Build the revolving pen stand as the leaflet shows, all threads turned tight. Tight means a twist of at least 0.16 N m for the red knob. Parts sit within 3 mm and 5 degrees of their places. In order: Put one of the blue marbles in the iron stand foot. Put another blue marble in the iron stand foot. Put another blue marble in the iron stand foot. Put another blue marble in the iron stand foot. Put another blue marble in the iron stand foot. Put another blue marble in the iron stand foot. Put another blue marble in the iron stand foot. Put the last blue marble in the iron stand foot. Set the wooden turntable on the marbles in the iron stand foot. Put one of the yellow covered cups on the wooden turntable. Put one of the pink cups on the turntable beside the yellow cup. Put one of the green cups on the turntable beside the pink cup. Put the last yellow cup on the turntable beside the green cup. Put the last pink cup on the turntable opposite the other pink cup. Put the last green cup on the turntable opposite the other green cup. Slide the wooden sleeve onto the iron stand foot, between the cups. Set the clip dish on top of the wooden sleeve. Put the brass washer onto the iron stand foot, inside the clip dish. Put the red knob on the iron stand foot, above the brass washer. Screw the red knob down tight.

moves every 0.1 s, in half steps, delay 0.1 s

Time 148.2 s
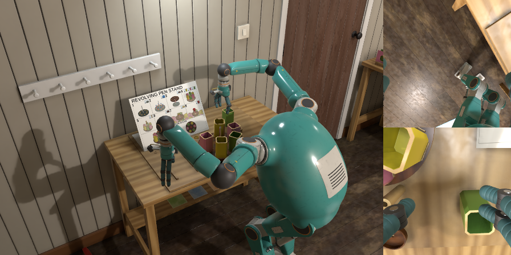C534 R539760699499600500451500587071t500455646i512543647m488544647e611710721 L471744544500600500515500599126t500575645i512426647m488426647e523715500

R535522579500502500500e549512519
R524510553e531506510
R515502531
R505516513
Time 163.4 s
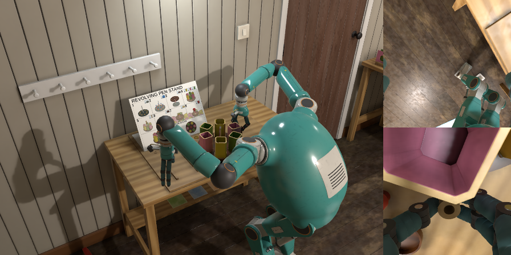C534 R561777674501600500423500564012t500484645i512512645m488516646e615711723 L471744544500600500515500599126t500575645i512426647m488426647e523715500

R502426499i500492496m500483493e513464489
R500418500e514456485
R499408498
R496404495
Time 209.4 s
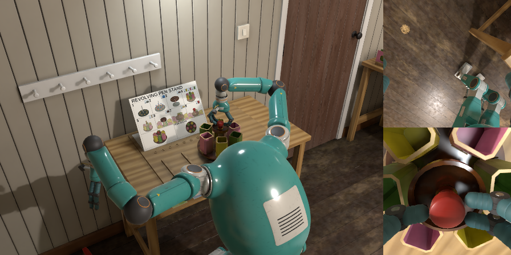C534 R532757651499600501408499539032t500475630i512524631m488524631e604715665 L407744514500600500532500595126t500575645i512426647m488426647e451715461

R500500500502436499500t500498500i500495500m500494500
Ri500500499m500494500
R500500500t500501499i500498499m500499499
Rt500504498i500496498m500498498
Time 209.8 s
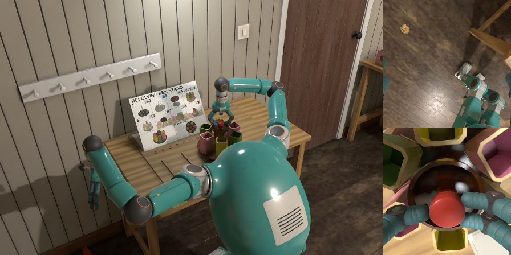C534 R531757651499600501400499502028t500474630i512522631m488519632e603717666 L407744514500600500532500595126t500575645i512426647m488426647e451715461

R502500499500508500500t500507497i500494498m500496497
R502500499498544501500t500503498i500496498m500497498e505490496
R500500500498586501500t500504499i500495498m500495498
R500500500498606501500i500494498
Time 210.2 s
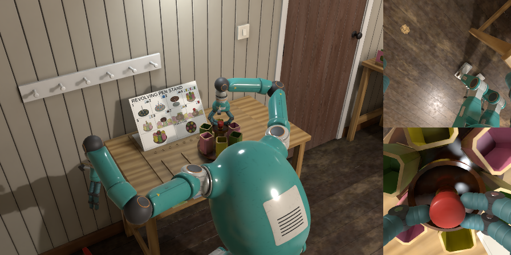C534 R532757651499600501403499525026t500477629i512521630m488519630e603716666 L407744514500600500532500595126t500575645i512426647m488426647e451715461

R500498500498608501500t500505499e504484494
R500498500498608501500
R500500500498608501500
R500500500498608501500e504486494
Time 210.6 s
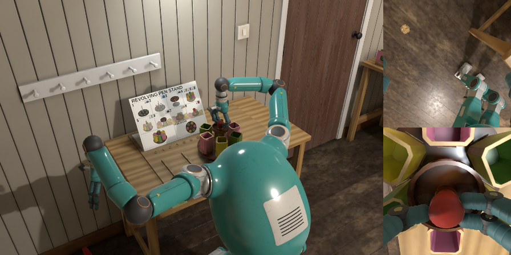C534 R532757651499600500451499587025t500476629i512520631m488518630e604713665 L407744514500600500532500595126t500575645i512426647m488426647e451715461

R498500501498608501500
R498500501498608501500t500507497
R499500503498608501500
R499500503500608500500e502484493
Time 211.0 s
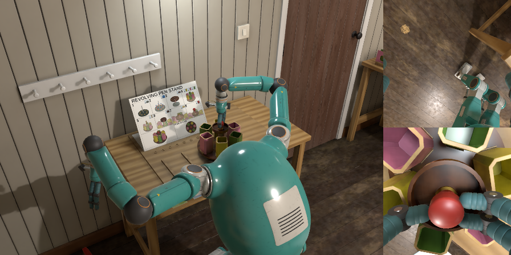C534 R532757651499600500530500596025t500476629i512520630m488518630e605711664 L408744514500600500532500595126t500575645i512426647m488426647e451715461

R499500503500610500500
R499498503498610501500
R499498504498608501500e504486494
R499500504498608501500
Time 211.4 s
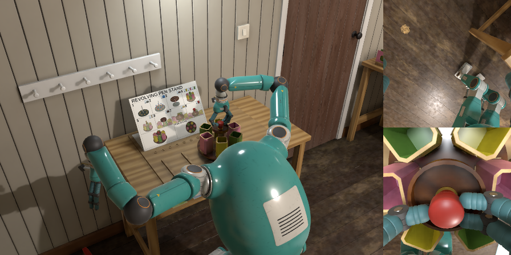C534 R532757651499600500590501544025t500476629i512520630m488518630e605708663 L407744514500600500532500595126t500575645i512426647m488426647e451715461

R499500504498610501500
R500498506498608501500e502486493
R500498506498610501500
R502500506498610501500
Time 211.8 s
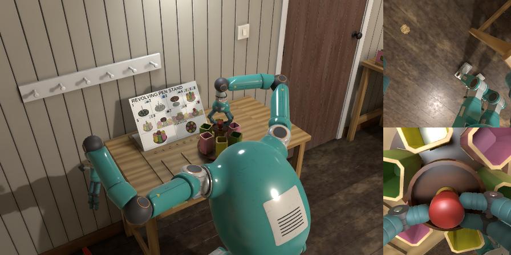C534 R531757651499600501593501464025t500477629i512520631m488518631e606705661 L407744514500600500532500595126t500575645i512426647m488426647e451715461

R502500506498610501500
R502500506498608501500e501484491
R503498503498608501500
R503498503497608499500
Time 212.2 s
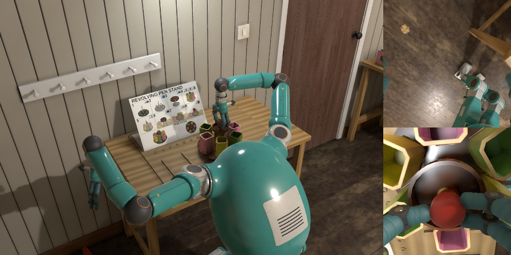C534 R531757651498600501538501407025t500477629i512520631m488519631e606703660 L407744514500600500532500595126t500575645i512426647m488426647e451715461

R503500503497608499500
R503498503498608501500e504486492
R503498501498608501500t500504498i500495498m500496498
R503498501498610501500t500501499i500498499m500498499
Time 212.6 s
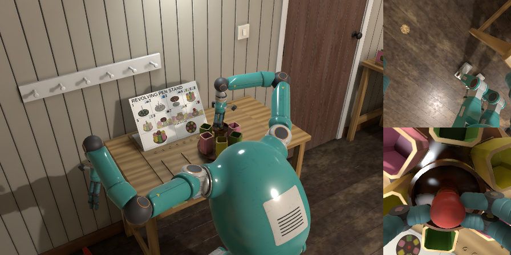C534 R531757651499600500459500409025t500478629i512521631m488519631e606700659 L407744514500600500532500595126t500575645i512426647m488426647e451715461

R503498501498594501500t500499500i500501500m500501500
R503500501500518500500t500498500i500502500m500502500e502492495
R502500499502436499500t500497500i500503500m500503500
R502500499502398499500t500495500i500504500m500504500
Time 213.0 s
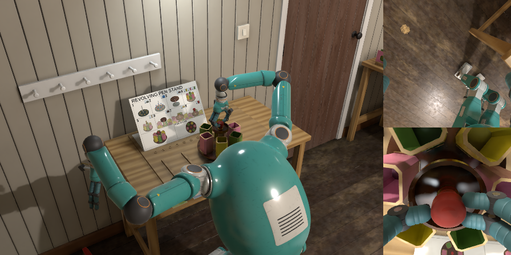C534 R532757651499600501430499429029t500476629i512523631m488521631e607698658 L407744514500600500532500595126t500575645i512426647m488426647e451715461

R500500500502390499500t500497500
R500500500502390499500e498512507
R500500500502390499500m500502499
R500500500502390499500
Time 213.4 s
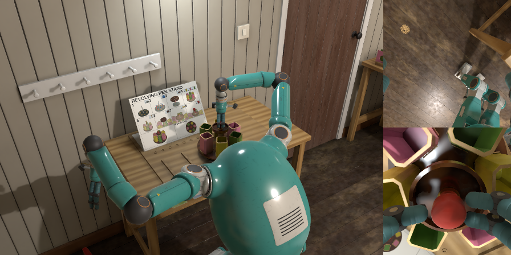C534 R532757651499600501504501400036t500472629i512526631m488525631e606701659 L407744514500600500532500595126t500575645i512426647m488426647e451715461

R500500500502390499500e499510504
R500500500502392499500
R500500500502392499500i500500499
R500500500502390499500e498510505
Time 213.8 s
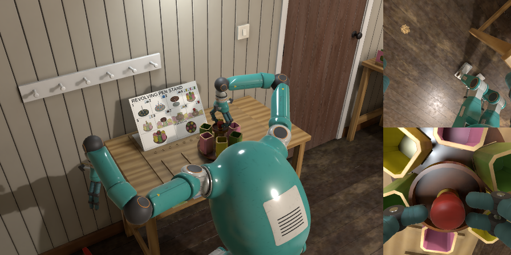C534 R532757651499600501576502435036t500472629i512526631m488526631e606703661 L407744514500600500532500595126t500575645i512426647m488426647e451715461

R500500500502390499500
R500500500502390499500
R500500500502390499500e498512505
R500500500502390499500
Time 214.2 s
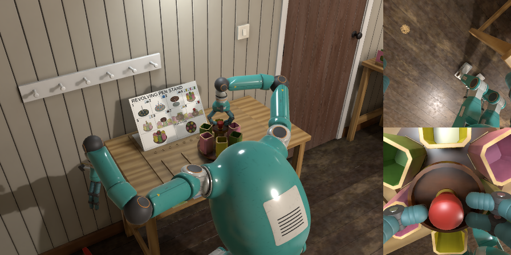C534 R532757651499600501599501512036t500472629i512526630m488526631e606706662 L407744514500600500532500595126t500575645i512426647m488426647e451715461

R500500500500390500500
R500500500500390500500e499510504
R500500500502390499500
R500500500502390499500
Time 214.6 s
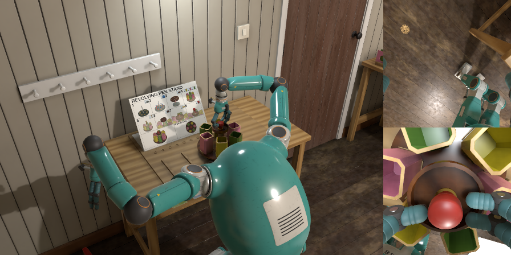C534 R532757651499600500558501582036t500472629i512526630m488526631e605709663 L407744514500600500532500595126t500575645i512426647m488426647e451715461

R500502500502390499500e498512505
R500500500502390499500
R500500500502392499500
R500500500502392499500e497508503
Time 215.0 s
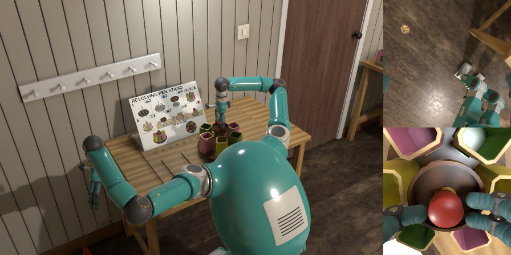C534 R532757651499600501479499598036t500472629i512526630m488526631e604712664 L407744514500600500532500595126t500575645i512426647m488426647e451715461

R500500500502390499500
R500500500502390499500
R500502500502390499500t500504500i500496500m500496500e498514505
R501500502502390499500t500505500i500495500m500495500
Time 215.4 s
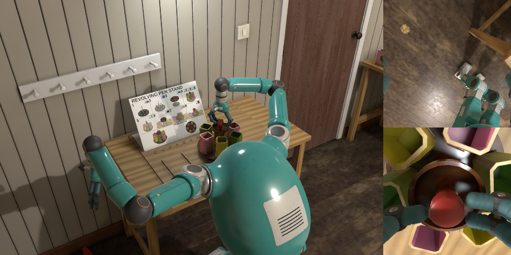C534 R532757651499600501414499551036t500472629i512526630m488526631e603715665 L407744514500600500532500595126t500575645i512426647m488426647e451715461

R500500500502398499500m500495500
R500500500500436500500t500503500i500495500m500495500
Rt500497500i500501500m500495500e502498499
Rt500497500i500501500m500498500
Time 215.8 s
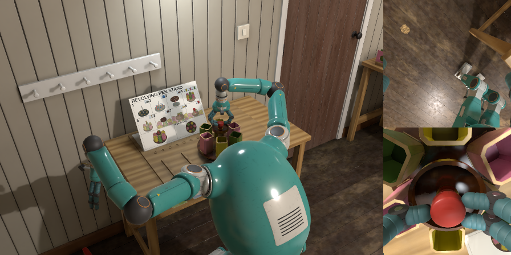C534 R532757651499600501400499494027t500477629i512522631m488520631e603717666 L407744514500600500532500595126t500575645i512426647m488426647e451715461

R500500500500500500500t500501499i500498499m500499499
Rt500505498i500495498m500497498
Rt500507498i500494498m500495498
R502500499500506500500t500503499i500496499m500497499
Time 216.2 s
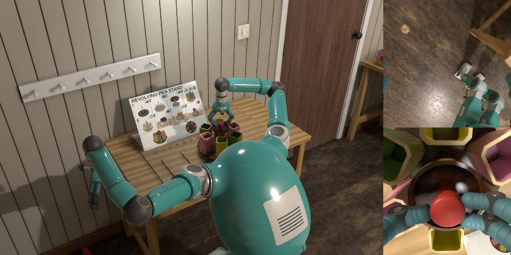C534 R531757651499600501400499494026t500477628i512521630m488520630e603717666 L407744514500600500532500595126t500575645i512426647m488426647e451715461

R502500499500542500500t500503500i500495499m500496499
R500500500498584501500t500504499m500495498
R500500500498604501500i500494498e504484494
R500500500498608501500t500505498
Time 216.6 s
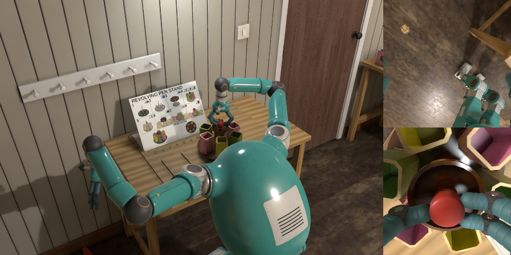C534 R532757651499600500406499535026t500477629i512521631m488519631e603716666 L407744514500600500532500595126t500575645i512426647m488426647e451715461

R500500500498610501500
R500500500498610501500e504486494
R500500500498610501500
R498500501498612501500t500506498m500495498
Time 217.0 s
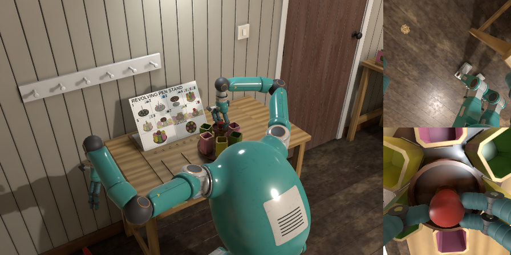C534 R532757651499600501462499592026t500477629i512520631m488519630e604713665 L407744514500600500532500595126t500575645i512426647m488426647e451715461

R498500501498610501500e502486495
R499500503498610501500t500506497
R499500503498610501500
R497500503498610501500e502484493
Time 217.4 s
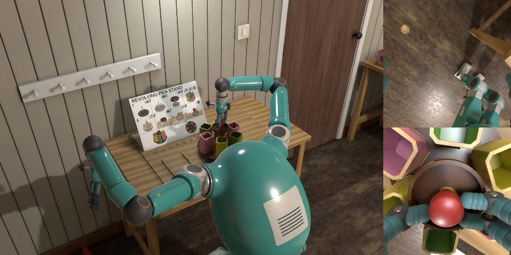C534 R532757651499600500543500590026t500476629i512520630m488518630e605710664 L407744514500600500532500595126t500575645i512426647m488426647e451715461

R497500503498610501500
R498500505498610501500
R498500505498610501500
R498500505498610501500e500486494
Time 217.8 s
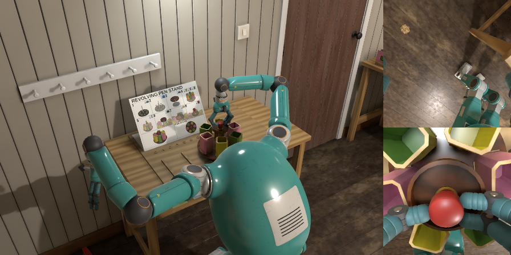C534 R532757651499600500595501530026t500476629i512520630m488519630e605708662 L407744514500600500532500595126t500575645i512426647m488426647e451715461

R500500506498610501500
R500500506498612501500
R500500506498612501500e504486492
R500500506500610500500
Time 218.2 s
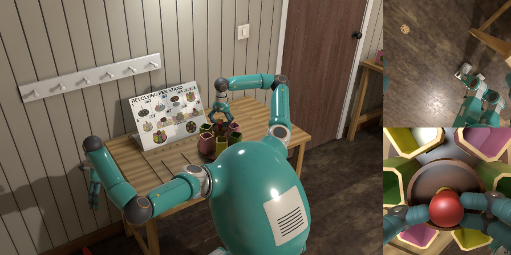C534 R531757650499600500587501450026t500476629i512520630m488519631e606705661 L407744514500600500532500595126t500575645i512426647m488426647e451715461

R502500506500610500500
R502500506498610501500
R504500505498610501500e506486492
R504500505498610501500
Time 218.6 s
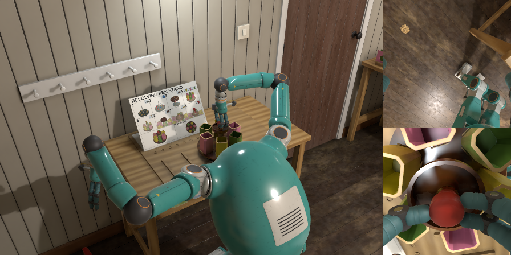C534 R531757651499600500522500402026t500477629i512521631m488519631e606702660 L407744514500600500532500595126t500575645i512426647m488426647e451715461

R503500503500610500500
R503500503498612501500t500505498i500495498m500495498e504486492
R503500503498610501500t500502499i500498499m500498499
R504500501500600500500t500499500i500501500m500501500
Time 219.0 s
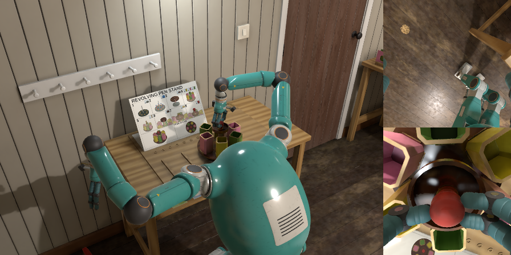C534 R531757651499600500443499418026t500477629i512521631m488520631e606699658 L407744514500600500532500595126t500575645i512426647m488426647e451715461

R503500501500528500500t500497500i500502500m500502500
R502500499500442500500t500496500i500503500m500503500e501504502
R500500500502398499500t500496500i500504500m500504500
R500500500502390499500
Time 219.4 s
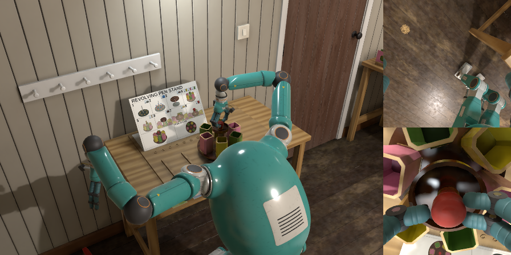C534 R532757651499600500443500417032t500474629i512524631m488522631e607699658 L407744514500600500532500595126t500575645i512426647m488426647e451715461

R500500500502392499500t500499500m500504500
R500500500502390499500m500502499e499508504
R500500500502390499500
R500500500502390499500
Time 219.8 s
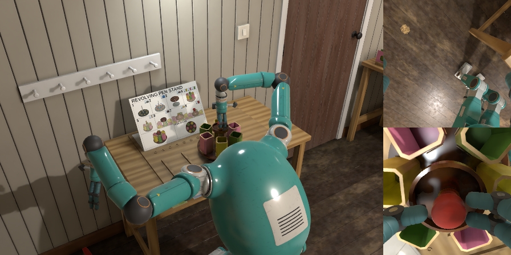C534 R532757651499600501523501403036t500472629i512526631m488526631e606701660 L407744514500600500532500595126t500575645i512426647m488426647e451715461

R500500500502390499500
R500500500502390499500t500501501e499510504
R500500500502390499500
R500500500502390499500
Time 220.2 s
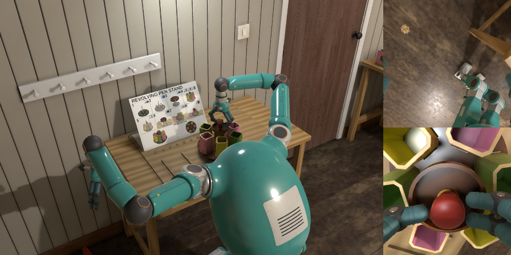C534 R532757651499600501587501451036t500473629i512526631m488526630e606704661 L407744514500600500532500595126t500575645i512426647m488426647e451715461

R500500500502392499500e499508504
R500500500502392499500
R500500500502390499500
R500502500502390499500e499510504
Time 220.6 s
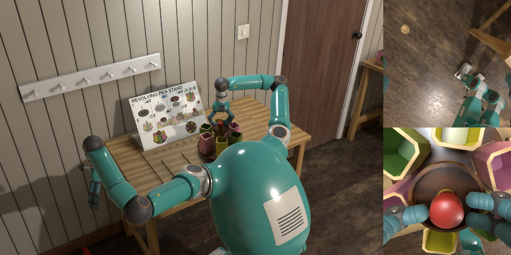C534 R532757651499600501595501530035t500473630i512526631m488526630e605707662 L407744514500600500532500595126t500575645i512426647m488426647e451715461

R500500500500390500500
R500500500500390500500
R501500502502390499500
R501500502502392499500e497508503
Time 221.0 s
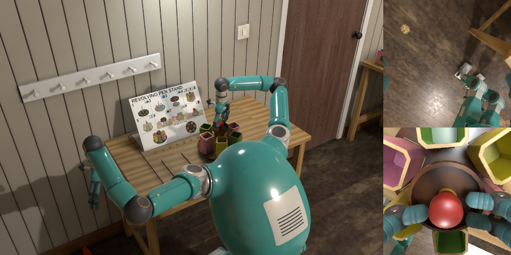C534 R532757651499600500542500591035t500473630i512526631m488526630e605710663 L407744514500600500532500595126t500575645i512426647m488426647e451715461

R500500500502392499500
R500500500502390499500
R500500500502390499500e498512505
R500500500502390499500
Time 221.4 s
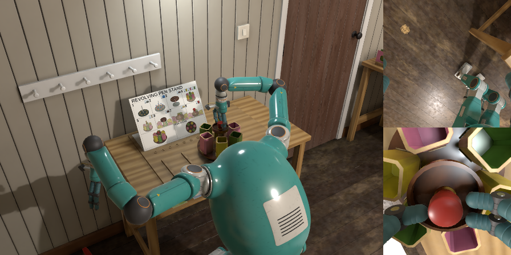C534 R532757651499600501461499592036t500473630i512526631m488526630e604712665 L407744514500600500532500595126t500575645i512426647m488426647e451715461

R500500500502390499500
R500502500502390499500t500503499i500496499m500497500e499512504
R500500500502390499500t500505500i500495500m500495501
R500500500502396499500i500495500m500495500
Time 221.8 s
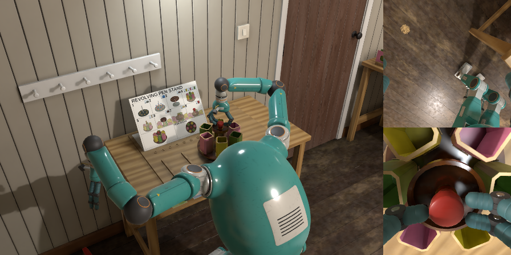C534 R532757651499600501406498534033t500474629i512525631m488525630e603715666 L407744514500600500532500595126t500575645i512426647m488426647e451715461

R500500500500432500500t500503500i500495500m500495500
R500500500500474500500t500497500i500499500m500495500
Rm500495500
Rt500500499i500498499m500500499
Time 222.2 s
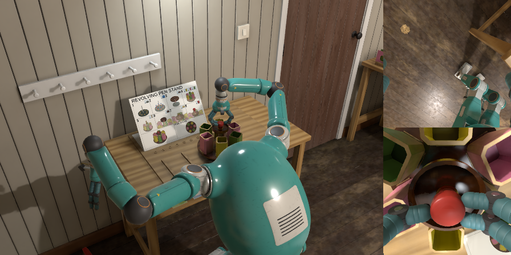C534 R531757651498600501400499494028t500475630i512522631m488520631e603717666 L407744514500600500532500595126t500575645i512426647m488426647e451715461

R502500499500506500500t500504498i500496498m500498498
R502500499498542501500t500507497i500494497m500496497e507488496
R500500500498584501500i500495498m500496498
R500500500498606501500i500494498m500495498
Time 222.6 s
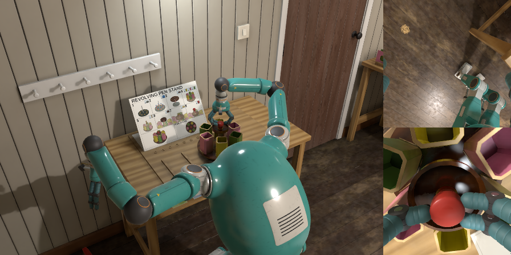C534 R532757651499600500401499515026t500477629i512521630m488520630e603716666 L407744514500600500532500595126t500575645i512426647m488426647e451715461

R500500500498610501500
R500500500498610501500e504480492
R500500500498610501500i500495498
R500498500498610501500
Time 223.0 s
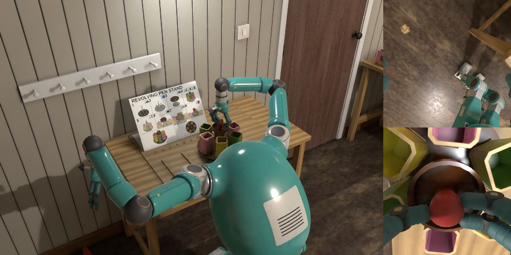C534 R532757651499600501444499583026t500476629i512520631m488519630e604713665 L407744514500600500532500595126t500575645i512426647m488426647e451715461

R500498500498610501500
R498500501498610501500t500504498i500496498m500497499e502486495
R499500503498610501500t500505498
R499498503498610501500t500506498i500495498m500496499
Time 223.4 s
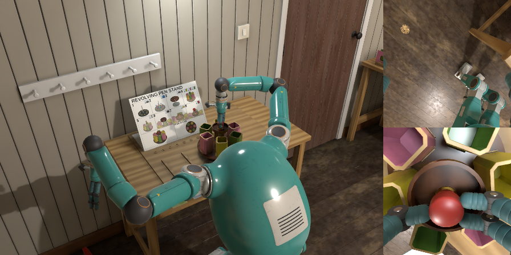C534 R532757651499600501523500597026t500476629i512520630m488519630e605711664 L407744514500600500532500595126t500575645i512426647m488426647e451715461

R499500503498610501500e502486493
R499500503498610501500
R499500503498610501500i500496498
R499500504498612501500e502488495
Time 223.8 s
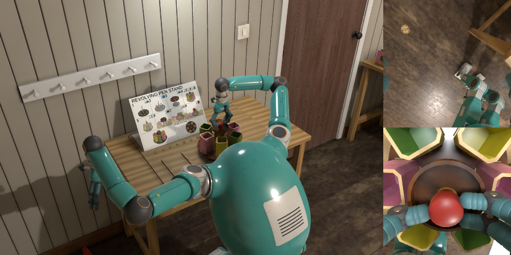C534 R532757651499600501587501549026t500476629i512520630m488519630e605708663 L407744514500600500532500595126t500575645i512426647m488426647e451715461

R499500504498612501500
R499500504498610501500
R499500504498610501500e504484492
R500500506500610500500
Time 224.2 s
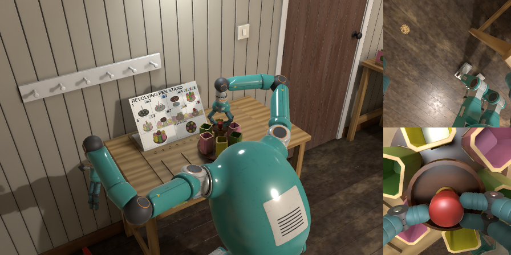C534 R532757651499600500595501469026t500476629i512520630m488519630e606706662 L407744514500600500532500595126t500575645i512426647m488426647e451715461

R502500506500610500500
R501500504498610501500
R501500504498610501500e504486492
R501500504498612501500
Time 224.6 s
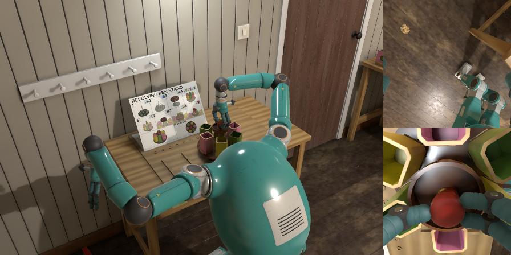C534 R531757651499600500542501409026t500477629i512520630m488520631e606703660 L407744514500600500532500595126t500575645i512426647m488426647e451715461

R501500504498610501500
R501500502498610501500e504486492
R501500502500610500500t500504498
R501500502500610500500t500501499i500498499m500498499
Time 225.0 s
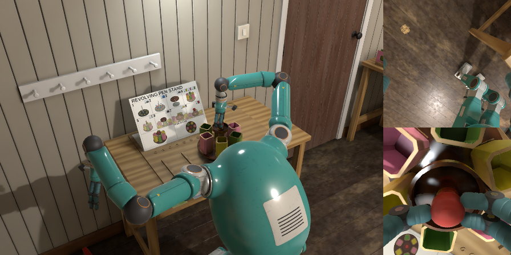C534 R531757651499600500461500408026t500477629i512521631m488520631e606700659 L407744514500600500532500595126t500575645i512426647m488426647e451715461

R501500502498600501500t500499500i500501500m500501500
R501500502498526501500t500498500i500502500m500502500e502492495
R501500502500442500500t500497500i500504500m500504500
R500500500502400499500t500496500i500504500m500504500
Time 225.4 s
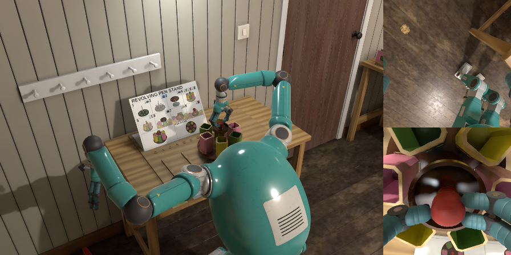C534 R532757651498600500429499430029t500476629i512523631m488522631e607698658 L407744514500600500532500595126t500575645i512426647m488426647e451715461

R500500500502392499500
R500500500502392499500m500503500e502510506
R502500499502390499500
R500500500502390499500
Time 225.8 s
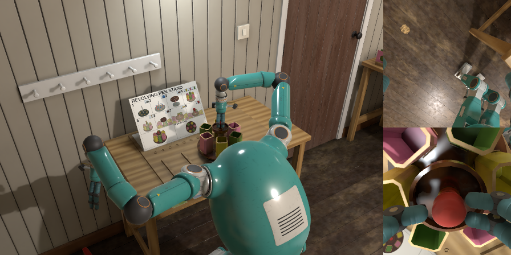C534 R532757651499600500502501400036t500472629i512526631m488526631e606701659 L407744514500600500532500595126t500575645i512426647m488426647e451715461

R500500500502390499500t500501500m500500499
R500500500502390499500e499508504
R500500500502390499500
R500500500502390499500
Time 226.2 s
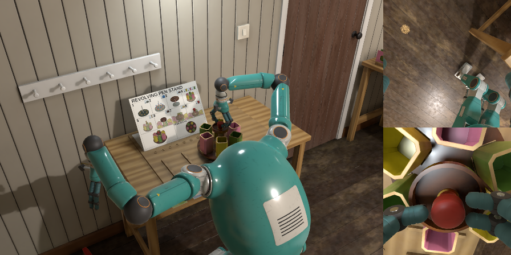C534 R532757651499600501575501434036t500473629i512526631m488526630e606704661 L407744514500600500532500595126t500575645i512426647m488426647e451715461

R500500500502390499500e499510504
R500500500502392499500
R500500500502392499500
R500500500502390499500
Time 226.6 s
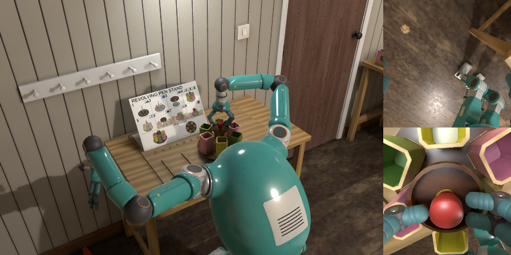C534 R532757651499600501599501510035t500473629i512526631m488526630e606706662 L407744514500600500532500595126t500575645i512426647m488426647e451715461

R500500500500390500500e499510504
R500500500500390500500
R500500500502390499500
R500500500502390499500e499510504
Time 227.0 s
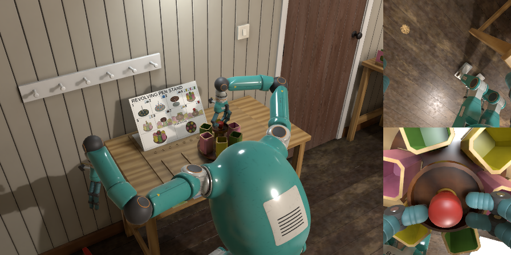C534 R532757651499600500560500580035t500473629i512526631m488526630e605709663 L407744514500600500532500595126t500575645i512426647m488426647e451715461

R500500500502390499500
R500500500502392499500
R500502500502390499500e498512505
R500500500500390500500
